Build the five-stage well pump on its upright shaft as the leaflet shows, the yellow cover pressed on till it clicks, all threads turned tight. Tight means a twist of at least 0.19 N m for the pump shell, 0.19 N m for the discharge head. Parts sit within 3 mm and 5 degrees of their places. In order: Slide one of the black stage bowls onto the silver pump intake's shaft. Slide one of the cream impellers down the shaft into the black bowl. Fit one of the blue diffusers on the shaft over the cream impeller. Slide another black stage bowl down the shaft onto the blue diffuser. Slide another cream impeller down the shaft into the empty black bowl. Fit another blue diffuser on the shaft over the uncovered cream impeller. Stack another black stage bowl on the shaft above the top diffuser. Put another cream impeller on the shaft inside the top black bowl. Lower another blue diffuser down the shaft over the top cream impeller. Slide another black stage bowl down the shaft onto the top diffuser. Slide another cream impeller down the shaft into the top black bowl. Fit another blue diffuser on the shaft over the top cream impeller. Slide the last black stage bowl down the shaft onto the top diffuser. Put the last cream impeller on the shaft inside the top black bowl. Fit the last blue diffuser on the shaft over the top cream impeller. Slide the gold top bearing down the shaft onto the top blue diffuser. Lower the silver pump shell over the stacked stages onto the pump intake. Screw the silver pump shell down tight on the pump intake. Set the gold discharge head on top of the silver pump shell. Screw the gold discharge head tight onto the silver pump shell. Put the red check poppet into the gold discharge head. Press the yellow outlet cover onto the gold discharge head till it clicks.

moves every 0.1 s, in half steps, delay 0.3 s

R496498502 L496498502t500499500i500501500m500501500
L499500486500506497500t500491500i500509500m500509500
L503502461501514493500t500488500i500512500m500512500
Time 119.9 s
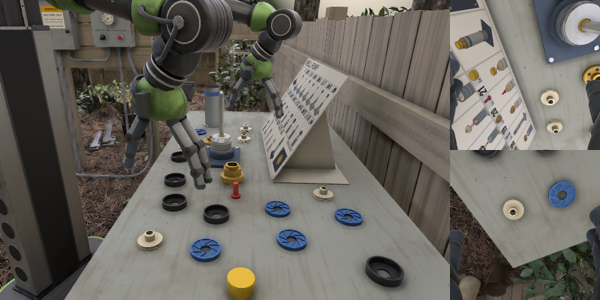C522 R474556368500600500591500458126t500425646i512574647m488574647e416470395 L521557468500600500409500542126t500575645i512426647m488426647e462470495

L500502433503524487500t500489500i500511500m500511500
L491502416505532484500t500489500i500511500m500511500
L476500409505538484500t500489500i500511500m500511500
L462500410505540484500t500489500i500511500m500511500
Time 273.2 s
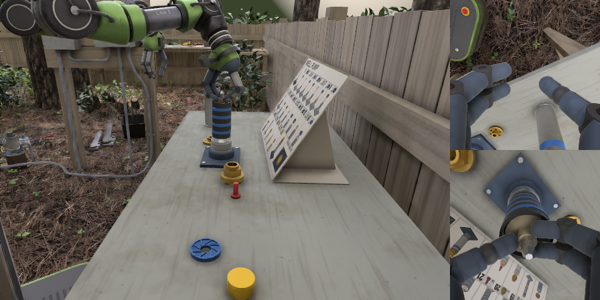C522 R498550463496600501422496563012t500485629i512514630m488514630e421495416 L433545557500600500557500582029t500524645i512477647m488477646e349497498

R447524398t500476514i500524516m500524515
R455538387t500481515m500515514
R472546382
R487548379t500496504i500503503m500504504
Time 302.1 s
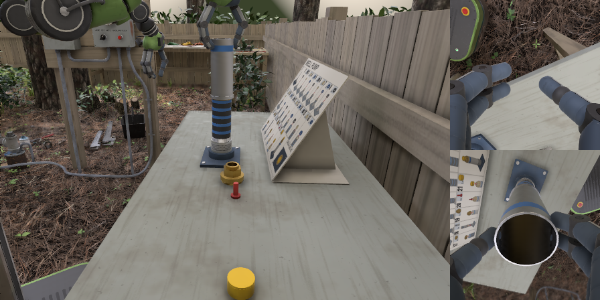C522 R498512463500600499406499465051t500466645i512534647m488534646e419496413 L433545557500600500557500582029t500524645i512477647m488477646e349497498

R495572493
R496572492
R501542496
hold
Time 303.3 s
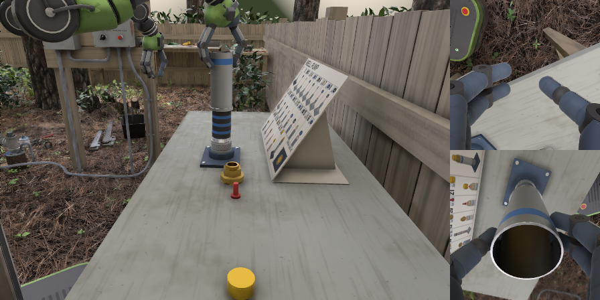C522 R498524463500600499406500465051t500466644i512533646m488535646e415497410 L433545557500600500557500582029t500524645i512477647m488477646e350497498

R499500502
hold
R496502502
hold
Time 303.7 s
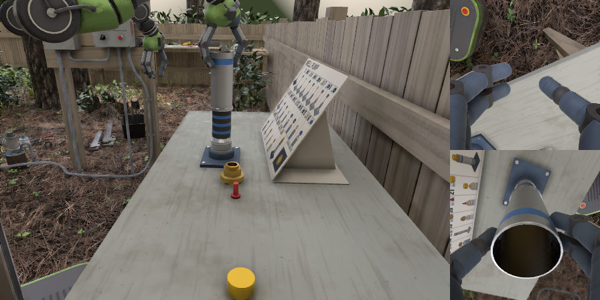C522 R498523463500600500406500465051t500466644i512533646m488535646e415497410 L433545557500600500557500582029t500524645i512477647m488477646e350497498

R496500499
hold
R495494496
R497494495
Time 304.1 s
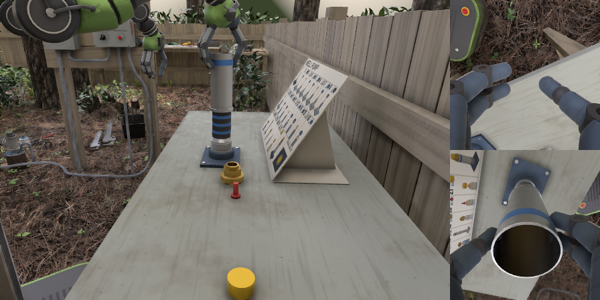C522 R498524463500600500406500465051t500466644i512533647m488535646e415497410 L433545557500600500557500582029t500524645i512477647m488477646e350497498

R499496494
R503496497
R503498500
R500496503
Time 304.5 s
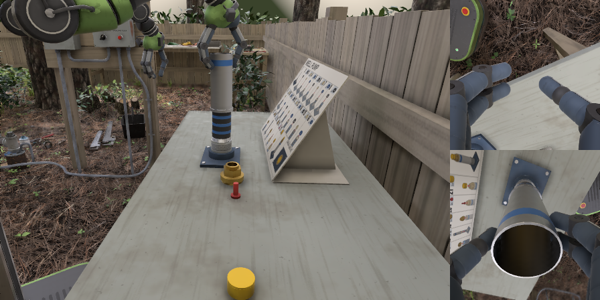C522 R497524463500600500406500465051t500466644i512533647m488535646e414497410 L433545557500600500557500582029t500524645i512477647m488477646e349497498

R499496504
R496496502
hold
R497500497
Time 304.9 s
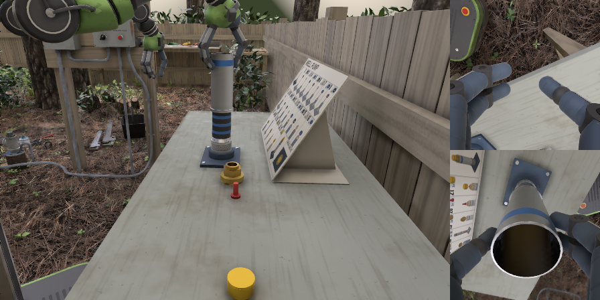C522 R498524463500600500406500465051t500466644i512533647m488535646e415497410 L433545557500600500557500582029t500524645i512477647m488477646e349497498

R497502497
hold
hold
hold
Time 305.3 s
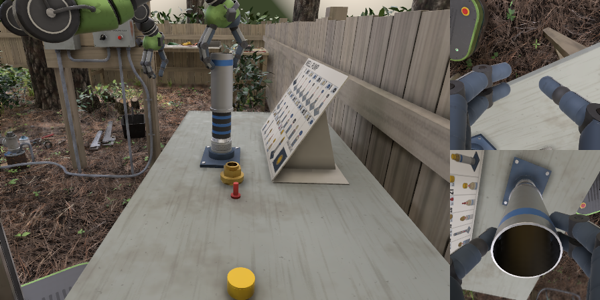C522 R498524463500600500406500465051t500466644i512533647m488535646e415497410 L433545557500600500557500582029t500524645i512477647m488477646e349497498

R497514497502500501500
R497530497504500501500
R497530497
hold
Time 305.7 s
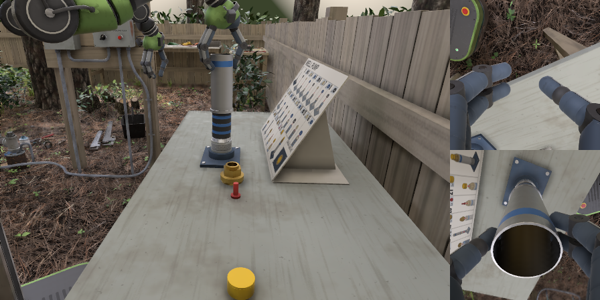C522 R498525463500600500406500465051t500466644i512533647m488535646e414497410 L433545557500600500557500582029t500524645i512477647m488477646e349497498

hold
hold
hold
R498522499
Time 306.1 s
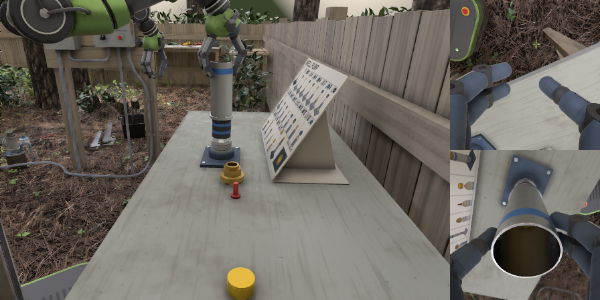C522 R498529463499600502406500465051t500466644i512533647m488535646e413497408 L433545557500600500557500582029t500524645i512477647m488477646e349497498

R498550499
R497570497502500501500
R498570499
R497554500500500500500
R497534500497506497500
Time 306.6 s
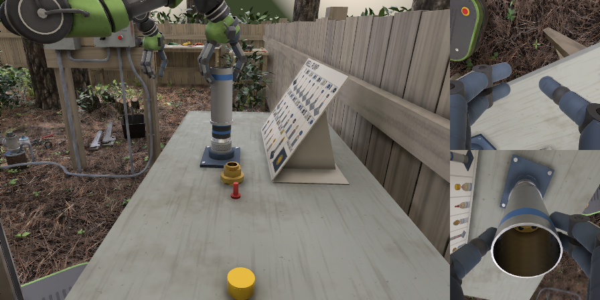C522 R498535463499600502406500465051t500466644i512533647m488535646e412497408 L433545557500600500557500582029t500524645i512477647m488477646e349497498

R497512500495542496500
R496502499497582497500
R496498502498614499500
R499498502500626500500
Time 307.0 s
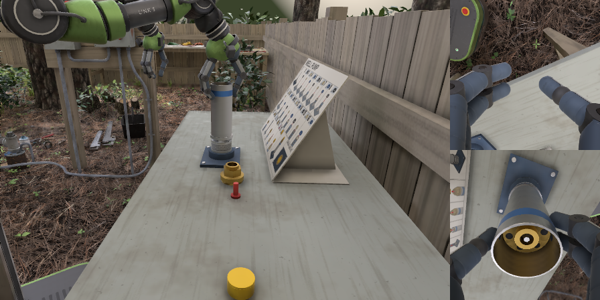C522 R498544463499600501406500466051t500466644i512533647m488535646e411497407 L433545557500600500557500582029t500524645i512477647m488477646e349497498

R499498502500628500500
R500498503498628499500
R500498503498628499500
R500498503498622499500
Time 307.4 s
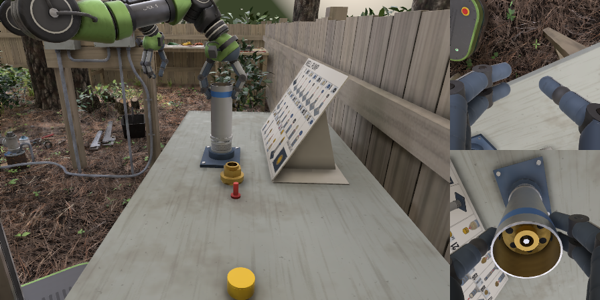C522 R497544462500600501405499531051t500466644i512533647m488534646e414497411 L433545557500600500557500582029t500524645i512477647m488477646e350497498

R503498503498586499500
R504498501497546500500
hold
R503498500500504500500
